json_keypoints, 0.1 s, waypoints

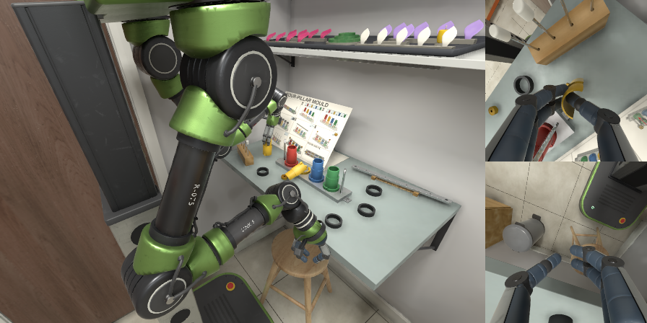R 271 -270 860, 10 -3 -99, -46 89 -7, 13, tips 0 -16 146, 12 14 147, -12 14 147. L 531 283 950, -35 0 -94, 74 61 -28, 0, tips 0 7 145, 12 -5 146, -12 -6 147. Base. Camera -102 -568 1484, 42 74 -52, 84 -53 -8
{"right": {"points": [258.8, -267.1, 979.7, 278.3, -284.9, 861.5, 263.3, -255.6, 859.3], "thumb": [0.0, -15.9, 145.7], "index": [11.5, 14.1, 146.8], "middle": [-11.5, 14.2, 146.5]}, "left": {"points": [572.6, 283.5, 1063.0, 538.4, 289.2, 947.6, 523.5, 277.0, 953.2], "thumb": [0.0, 6.6, 144.6], "index": [11.5, -5.3, 145.9], "middle": [-11.5, -5.7, 146.8]}, "base": [0.0, 0.0, 0.000]}

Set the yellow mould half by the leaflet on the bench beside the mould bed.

{"right": {"points": [258.4, -267.4, 979.8, 277.8, -284.7, 861.5, 263.2, -256.3, 859.3], "thumb": [0.0, -15.8, 145.8], "index": [11.5, 13.1, 146.0], "middle": [-11.5, 14.3, 146.5]}, "left": {"points": [567.5, 281.7, 1055.4, 536.7, 288.4, 939.2, 521.6, 276.3, 944.2], "thumb": [0.0, -0.5, 142.1], "index": [11.5, 4.7, 140.8], "middle": [-11.5, 8.4, 139.3]}, "base": [0.5, -0.2, 0.000]}
